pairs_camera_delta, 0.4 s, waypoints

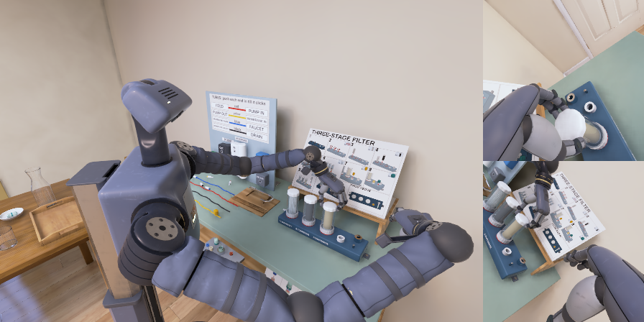R 443 213 663, 28 68 68, 10 -72 68, 96, tips 15 -12 123, 21 106 124, 4 106 125, -13 107 122, -28 104 102. L 363 180 972, 3 91 41, -80 -23 56, 43, tips 27 -16 124, 23 -77 125, 4 -73 125, -10 -41 57, -22 -41 52. Base. Camera 742, -3 -91 -41

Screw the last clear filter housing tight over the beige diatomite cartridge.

R: position x=-1 y=+0 z=-2 rotation rx=+0.1 ry=+0.5 rz=+0.1 | L: position x=-1 y=+1 z=-4 rotation rx=-0.1 ry=+1.6 rz=+0.6 grip=+7 thumb thumb_x=+0 thumb_y=+4 thumb_z=+0 index index_x=+0 index_y=-5 index_z=+0 middle middle_x=+0 middle_y=-4 middle_z=+0 ring ring_x=+0 ring_y=+0 ring_z=+1 little little_x=+0 little_y=+0 little_z=+0 | base forward=-1 left=+0 turn_left=+0.0
